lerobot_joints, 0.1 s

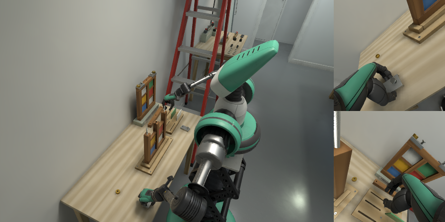R joints 81 76 -103 124 38 -50 66, 439 -252 206, 3 2 -100, 100 6 3, 17, tips 15 31 124, 24 63 125, 6 63 125, -10 40 66, -22 39 60. L joints -10 83 -51 116 -19 -32 101, 272 342 15, 0 0 -100, -100 2 0, 32, tips 15 -22 124, 23 -68 125, 6 -69 124, -10 -43 56, -22 -41 51. Torso joints 365. Base. Camera -33 886 1158, 30 -72 -62, -90 -43 5
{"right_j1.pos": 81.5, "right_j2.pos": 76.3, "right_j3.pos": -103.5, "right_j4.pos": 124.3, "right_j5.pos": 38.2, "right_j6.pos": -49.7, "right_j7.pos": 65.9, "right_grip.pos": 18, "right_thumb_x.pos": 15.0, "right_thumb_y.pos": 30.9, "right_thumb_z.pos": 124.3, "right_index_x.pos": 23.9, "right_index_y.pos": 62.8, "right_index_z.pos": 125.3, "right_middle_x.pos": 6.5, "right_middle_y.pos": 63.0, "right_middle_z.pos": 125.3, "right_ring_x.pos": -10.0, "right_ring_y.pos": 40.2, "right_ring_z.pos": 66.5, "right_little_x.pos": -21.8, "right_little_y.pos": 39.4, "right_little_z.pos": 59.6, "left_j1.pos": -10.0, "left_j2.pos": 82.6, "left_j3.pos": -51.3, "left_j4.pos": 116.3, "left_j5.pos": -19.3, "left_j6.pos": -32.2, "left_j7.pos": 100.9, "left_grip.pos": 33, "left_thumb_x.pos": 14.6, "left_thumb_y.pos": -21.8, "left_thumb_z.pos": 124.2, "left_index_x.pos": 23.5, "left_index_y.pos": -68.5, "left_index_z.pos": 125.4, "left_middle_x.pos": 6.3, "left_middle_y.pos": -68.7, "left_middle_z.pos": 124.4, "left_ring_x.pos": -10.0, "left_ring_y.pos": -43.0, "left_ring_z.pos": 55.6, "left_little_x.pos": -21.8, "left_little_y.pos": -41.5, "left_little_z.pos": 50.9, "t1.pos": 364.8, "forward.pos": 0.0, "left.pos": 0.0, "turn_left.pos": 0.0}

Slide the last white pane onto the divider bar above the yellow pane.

{"right_j1.pos": 77.4, "right_j2.pos": 82.2, "right_j3.pos": -105.1, "right_j4.pos": 122.9, "right_j5.pos": 34.4, "right_j6.pos": -42.3, "right_j7.pos": 64.5, "right_grip.pos": 18, "right_thumb_x.pos": 14.9, "right_thumb_y.pos": 31.2, "right_thumb_z.pos": 124.7, "right_index_x.pos": 23.9, "right_index_y.pos": 63.0, "right_index_z.pos": 125.4, "right_middle_x.pos": 6.4, "right_middle_y.pos": 63.0, "right_middle_z.pos": 125.3, "right_ring_x.pos": -10.1, "right_ring_y.pos": 39.5, "right_ring_z.pos": 66.0, "right_little_x.pos": -20.8, "right_little_y.pos": 39.3, "right_little_z.pos": 59.6, "left_j1.pos": -10.0, "left_j2.pos": 82.4, "left_j3.pos": -51.4, "left_j4.pos": 116.1, "left_j5.pos": -19.1, "left_j6.pos": -32.2, "left_j7.pos": 100.7, "left_grip.pos": 18, "left_thumb_x.pos": 16.7, "left_thumb_y.pos": -41.6, "left_thumb_z.pos": 119.4, "left_index_x.pos": 22.1, "left_index_y.pos": -58.8, "left_index_z.pos": 122.5, "left_middle_x.pos": 5.6, "left_middle_y.pos": -60.6, "left_middle_z.pos": 121.9, "left_ring_x.pos": -10.2, "left_ring_y.pos": -43.3, "left_ring_z.pos": 55.4, "left_little_x.pos": -21.1, "left_little_y.pos": -40.7, "left_little_z.pos": 51.6, "t1.pos": 364.7, "forward.pos": 0.1, "left.pos": 0.0, "turn_left.pos": 0.0}
